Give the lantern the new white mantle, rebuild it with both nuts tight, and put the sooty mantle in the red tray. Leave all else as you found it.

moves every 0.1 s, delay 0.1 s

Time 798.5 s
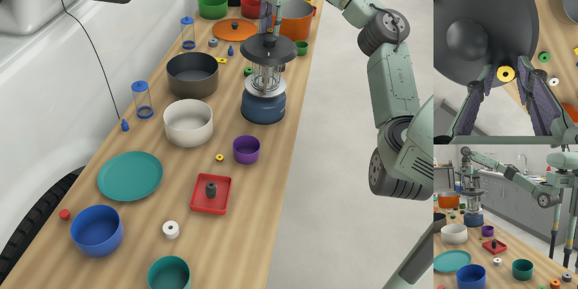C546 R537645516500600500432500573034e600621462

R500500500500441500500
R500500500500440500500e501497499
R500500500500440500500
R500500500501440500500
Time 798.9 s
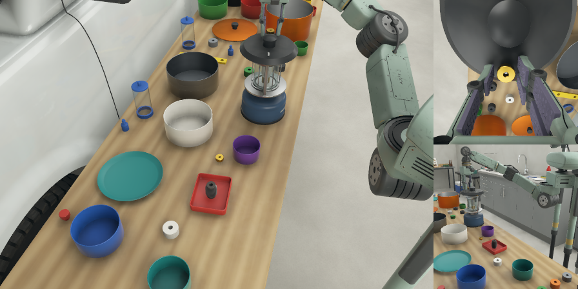C546 R537645516500600500400500500034e599622462

R500501501500444500500
R500500501500464500500
R500499500500484500500
hold
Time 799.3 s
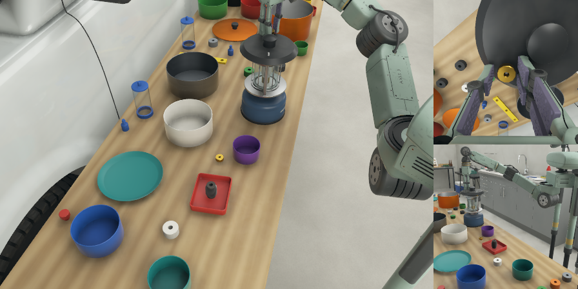C546 R537645516500600500423500437034e599623463

hold
R500500500500524500488
R500500500500547500500
R500500500500558500500
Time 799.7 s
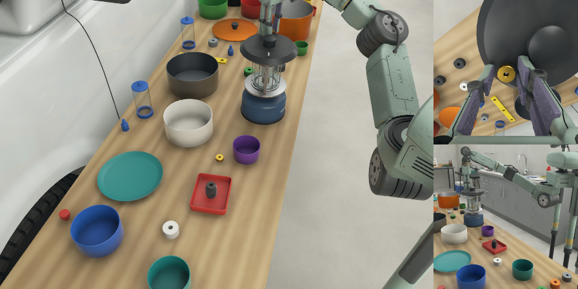C546 R537645516500600500420500440033e600622463

R500500500500559500500
R500501500500560500500
R500501500500560500500
R500501500500559500500
